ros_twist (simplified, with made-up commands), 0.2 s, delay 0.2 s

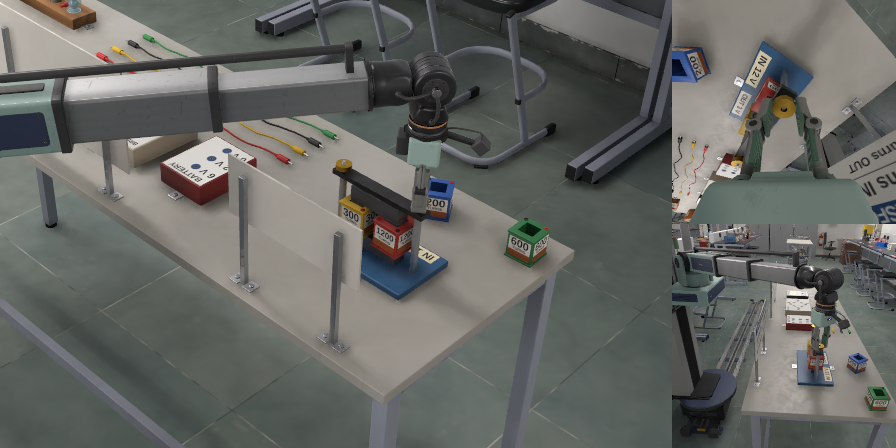R 717 -582 173, 0 0 -100, -82 -57 0, 29. Base. Camera -550 -1511 1260, 60 53 -59, 68 -73 4

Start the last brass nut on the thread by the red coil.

twist: {linear: {x: 0.000, y: 0.000, z: -0.003}, angular: {x: 0.00, y: 0.00, z: 0.00}}
gripper: {position: 0.000}
cmd_vel: {linear: {x: 0.000, y: 0.000}, angular: {z: 0.00}}
